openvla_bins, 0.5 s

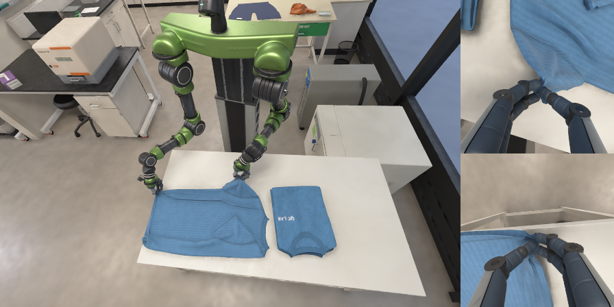R -433 216 1249, 8 55 83, 10 -83 54, 0, tips 0 -9 145, 12 5 147, -12 4 146. L 69 134 1179, 7 61 79, -97 24 -10, 0, tips 0 10 145, 12 -3 147, -12 -2 146. Base. Camera 1960, -8 -56 -83

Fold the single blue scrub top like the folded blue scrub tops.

127 128 127 127 128 128 0 128 128 128 128 128 128 128 128 128 128 128 126 128 127 126 0 128 128 128 128 128 128 128 128 128 128 128 128
